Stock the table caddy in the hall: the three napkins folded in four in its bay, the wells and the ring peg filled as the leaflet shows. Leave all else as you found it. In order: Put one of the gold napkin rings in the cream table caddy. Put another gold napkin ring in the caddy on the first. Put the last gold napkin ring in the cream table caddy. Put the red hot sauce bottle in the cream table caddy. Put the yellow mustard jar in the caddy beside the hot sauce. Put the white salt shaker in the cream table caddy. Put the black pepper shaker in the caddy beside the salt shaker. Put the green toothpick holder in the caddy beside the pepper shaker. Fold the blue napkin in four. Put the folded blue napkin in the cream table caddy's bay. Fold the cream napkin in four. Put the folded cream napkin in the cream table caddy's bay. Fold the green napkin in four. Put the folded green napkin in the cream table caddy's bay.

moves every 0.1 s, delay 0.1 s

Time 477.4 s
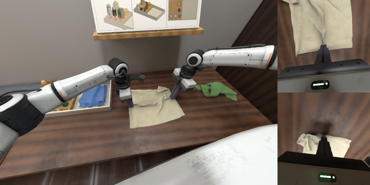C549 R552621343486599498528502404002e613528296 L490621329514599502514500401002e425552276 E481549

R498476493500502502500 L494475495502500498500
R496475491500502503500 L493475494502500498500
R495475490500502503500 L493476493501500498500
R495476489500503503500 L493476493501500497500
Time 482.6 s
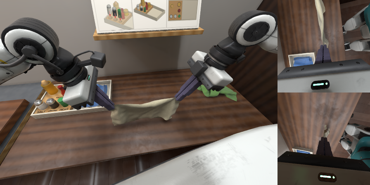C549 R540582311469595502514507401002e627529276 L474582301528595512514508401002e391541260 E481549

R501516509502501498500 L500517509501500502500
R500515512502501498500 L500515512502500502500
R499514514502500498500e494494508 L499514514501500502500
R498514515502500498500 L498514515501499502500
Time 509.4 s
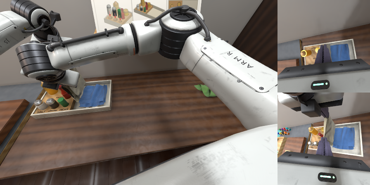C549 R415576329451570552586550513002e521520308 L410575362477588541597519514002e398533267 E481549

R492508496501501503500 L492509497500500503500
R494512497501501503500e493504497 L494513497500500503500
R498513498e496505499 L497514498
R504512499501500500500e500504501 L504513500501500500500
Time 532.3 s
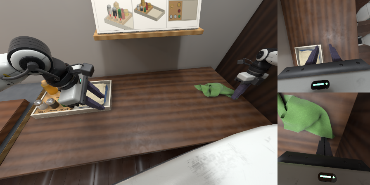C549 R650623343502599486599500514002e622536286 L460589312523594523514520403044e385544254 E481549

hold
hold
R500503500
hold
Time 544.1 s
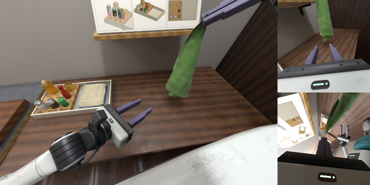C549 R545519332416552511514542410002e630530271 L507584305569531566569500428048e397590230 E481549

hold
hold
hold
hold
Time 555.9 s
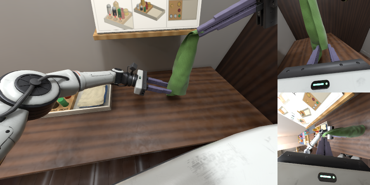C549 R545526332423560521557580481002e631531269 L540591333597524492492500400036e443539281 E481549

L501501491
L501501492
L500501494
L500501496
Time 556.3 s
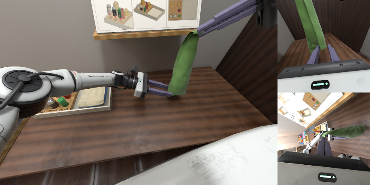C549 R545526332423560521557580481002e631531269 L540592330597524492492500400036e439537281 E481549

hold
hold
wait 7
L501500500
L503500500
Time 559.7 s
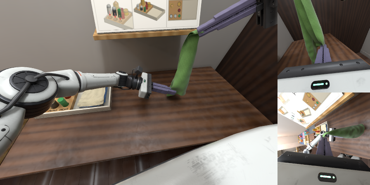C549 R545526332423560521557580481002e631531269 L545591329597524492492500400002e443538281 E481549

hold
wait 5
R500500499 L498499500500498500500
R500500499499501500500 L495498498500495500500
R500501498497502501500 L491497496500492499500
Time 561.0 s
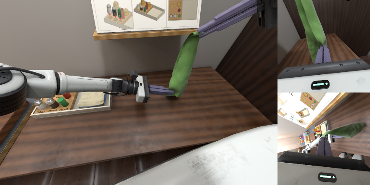C549 R545527331423560520556579475002e631532268 L540590327597523508508500400002e428533279 E481549

R500501497496503500500 L484495492500487500500
R500501496495503500500 L482493492500487500500
R501501495494504501500 L481491491500487499500
R501501493493505501500 L478489490500487500500
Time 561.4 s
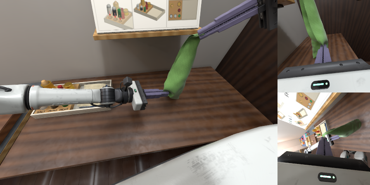C549 R546527329424562519554577467002e631532268 L532587324593523528528500404002e409541273 E481549

R501501492492506501500 L476486490499487501500e471555462
R502500492492506500500 L474485491499487501500e481548463
R502500491491506500500 L474484492500487501500e487540466
R502500491491506501500 L474484491500487501500e491530471
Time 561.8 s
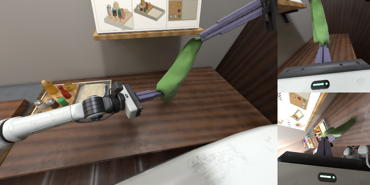C549 R546528326425563519550574454002e632533266 L522582319586524545547500412002e396564257 E481549

R501501491491506501500 L475483490500488501500e492518477
R501502489491506501500 L477482489500492503500e489501486
R501503488492506501500 L479482487500496505500e484484494
R501505487492506501500 L481481485500502507500e480469498
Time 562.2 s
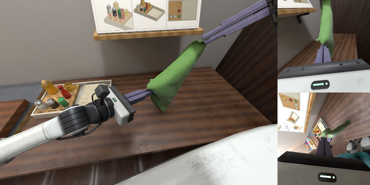C549 R547528322425564517543567440002e632533264 L511574315576527559561502421002e391571247 E481549

R501506485492505501500 L483480484501506509500e478458499
R501507485492505501500 L484479484501507509500e480452498
R501507485492505501500 L484479483501507509500
R501507485492505500500e502507492 L483479483501508510500
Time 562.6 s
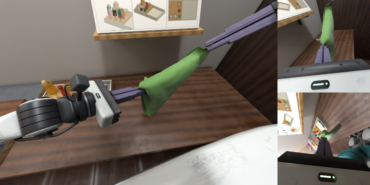C549 R547531315426565516536560428002e633536260 L502565308576535555556510418002e382555246 E481549

R501507485492505500500e501509494 L483480483501508510500
R501507485492506501500e501506491 L484480484500508510500
R500507485492505501500e502505489 L484480484500507510500
R500509486492505501500 L486482484501507510500
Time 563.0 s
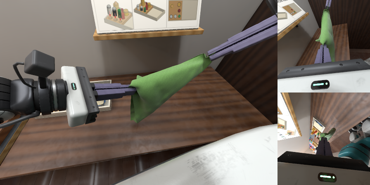C549 R547534309426566515529551419002e634539256 L495556300575546547544519412002e375536240 E481549

R500510486492505500500 L488484484501508510500
R500510486492506500500 L489485485501509510500
R499511486492506501500 L490486485501509511500
R499511487493505501500 L492488486501508510500
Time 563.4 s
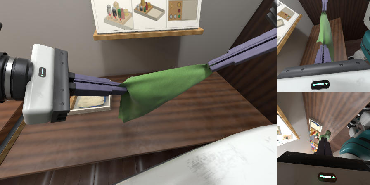C549 R547538302427567513521541411002e635541250 L489548293573557539529526408002e373527236 E481549

R500510489494504500500 L493489487500507509500
R500507492495503500500 L494492491500505507500
R501504495497502500500 L496495494500503504500
L497497497
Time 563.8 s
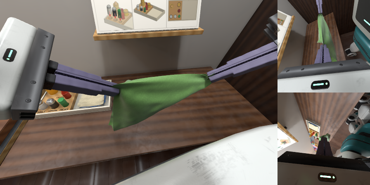C549 R546542297426567511515532407002e635544245 L486544288568566533516530406002e375522237 E481549

R501501500 L498499499500500501500
R501500501500500499500
R502500501
L499500501
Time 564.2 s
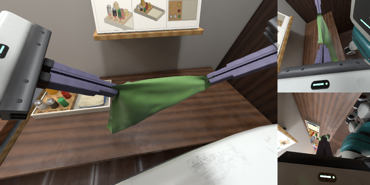C549 R546543296426567511514531406002e635544244 L485543287567567532514531406002e375521237 E481549

hold
hold
hold
hold
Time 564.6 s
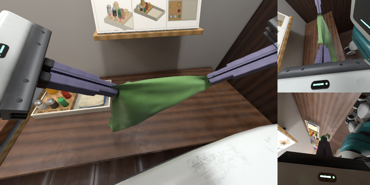C549 R546543296426567511514531406002e635544244 L485543287567567532514531406002e375521237 E481549

hold
hold
hold
hold
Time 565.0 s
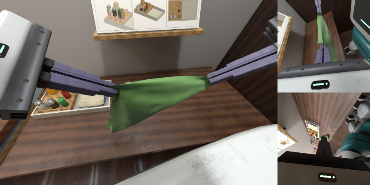C549 R546543296426567511514531406002e635544244 L485543287567567532514531406002e375521237 E481549

hold
hold
hold
hold
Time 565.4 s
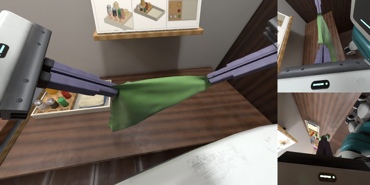C549 R546543296426567511514531406002e635544244 L485543287567567532514531406002e375521237 E481549

hold
hold
hold
hold
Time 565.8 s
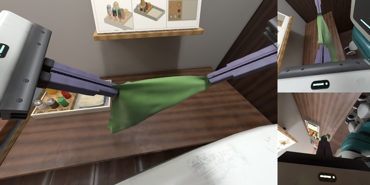C549 R546543296426567511514531406002e635544244 L485543287567567532514531406002e375521237 E481549

hold
hold
hold
hold
R496503502 L501497502
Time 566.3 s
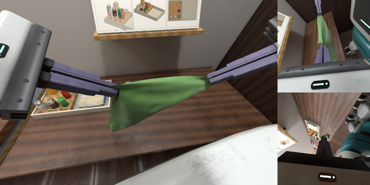C549 R546543296426567511514531406002e635544244 L485543287567567532514531406002e375521237 E481549

R489506502500501499500 L503494505
R481510502 L506490507
R476512503 L508488508
R479510502e499498512 L507489507
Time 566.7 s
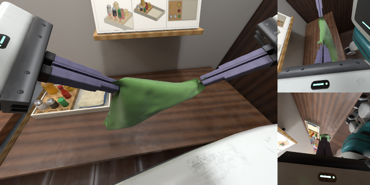C549 R541546297427568511514531406002e635542246 L487540289567567532514531406002e376519240 E481549

R486507502e499500509 L506492505
R493504501501501500500e499498503 L503496502501499499500
hold
hold
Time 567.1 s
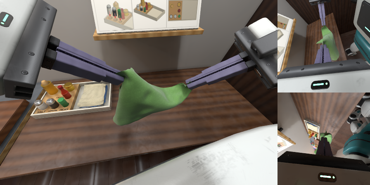C549 R534549298427568512514531406002e635541250 L489537291567567532514531406002e379517242 E481549

R500500500
hold
hold
hold
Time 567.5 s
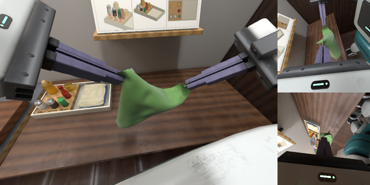C549 R534549298427568512513531406002e635541250 L489537291567567533515531406002e378517242 E481549

hold
hold
hold
hold
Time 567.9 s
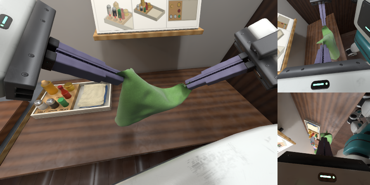C549 R534549298427568512513531406002e635541250 L489537291567567533515531406002e378517242 E481549

hold
hold
hold
hold
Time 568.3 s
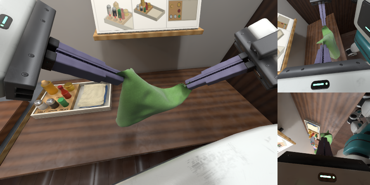C549 R534549298427568512513531406002e635541250 L489537291567567533515531406002e378517242 E481549

hold
hold
hold
hold
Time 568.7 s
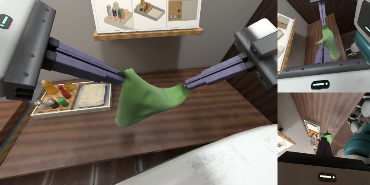C549 R534549298427568512513531406002e635541250 L489537291567567533515531406002e378517242 E481549

hold
hold
hold
hold
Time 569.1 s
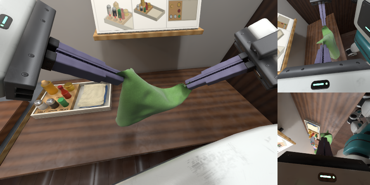C549 R534549298427568512513531406002e635541250 L489537291567567533515531406002e378517242 E481549

hold
hold
hold
hold
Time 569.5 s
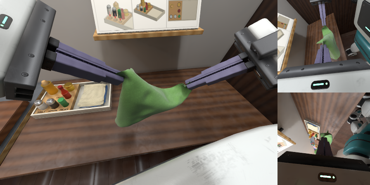C549 R534549298427568512513531406002e635541250 L489537291567567533515531406002e378517242 E481549

hold
hold
R501503501 L500505500499500501500
R503507501499500499500 L499511500
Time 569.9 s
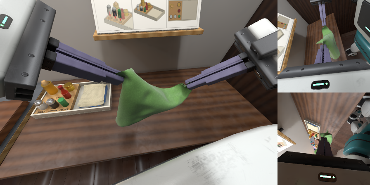C549 R534549298427568512513531406002e635541250 L489537291567567533515531406002e378517242 E481549

R506512501 L497521501499500501500
R508516502499500498500 L495528501499500501500
R509519502498500498500 L495533500498500502500
R510521503498501498500 L495537500497500502500e497511497
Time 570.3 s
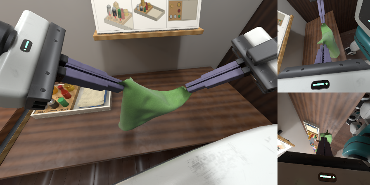C549 R537554298428569511514530406002e635542246 L488545291566568531514530406002e377521242 E481549

R511522504499501498500 L495537501498499502500
R509522503499500497500 L495536501498499502500
R507523505498500497500 L496533504498500502500
R505523508498501497500e500500501 L496531507498500502500
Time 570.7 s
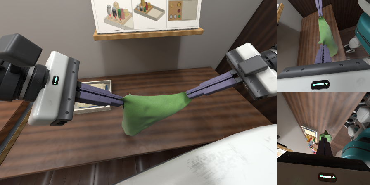C549 R541564300430571510514527405002e635543241 L486562291564571529514527405002e376527241 E481549

R502523510499501497500 L497528509498499502500
R499523512500501497500 L497525511498499503500
R498523513499501497500 L497523513498499503500
R498522515499501497500 L498522515499499503500
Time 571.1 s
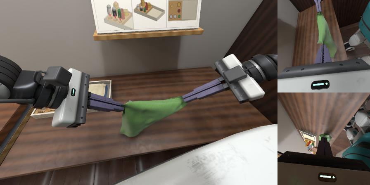C549 R542576305434574509515524404002e635541245 L485575296561575527514524404002e377533244 E481549

R498521516499501497500 L497521516498499503500
R498520517499501496500 L497520517498499503500
R498520517499501496500 L497521517498499503500
R498520517499501497500 L497520517498499503500
